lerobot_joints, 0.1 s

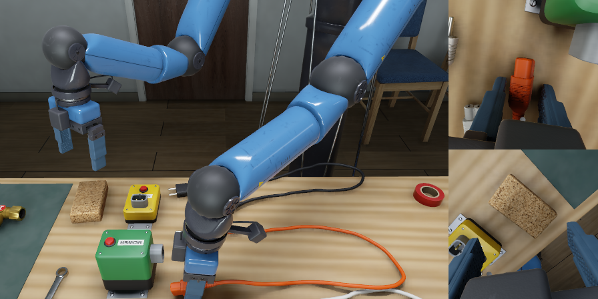R joints 5 32 84 0 -111 -5, 627 -261 141, 10 -1 -100, 0 -100 1, 94. L joints -11 44 41 7 -79 -45, 682 68 24, 9 -14 -99, -82 -57 0, 38. Torso joints 678. Camera 980 327 599, -68 -45 -58, -55 83 0
{"right_j1.pos": 4.6, "right_j2.pos": 32.3, "right_j3.pos": 84.2, "right_j4.pos": -0.2, "right_j5.pos": -110.7, "right_j6.pos": -4.7, "right_grip.pos": 100, "left_j1.pos": -11.3, "left_j2.pos": 44.0, "left_j3.pos": 41.4, "left_j4.pos": 7.1, "left_j5.pos": -78.7, "left_j6.pos": -45.2, "left_grip.pos": 41, "t1.pos": 678.2}

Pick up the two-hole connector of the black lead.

{"right_j1.pos": 4.6, "right_j2.pos": 32.3, "right_j3.pos": 84.1, "right_j4.pos": -0.2, "right_j5.pos": -110.7, "right_j6.pos": -4.7, "right_grip.pos": 100, "left_j1.pos": -11.3, "left_j2.pos": 44.1, "left_j3.pos": 41.3, "left_j4.pos": 7.1, "left_j5.pos": -78.6, "left_j6.pos": -45.2, "left_grip.pos": 41, "t1.pos": 678.2}
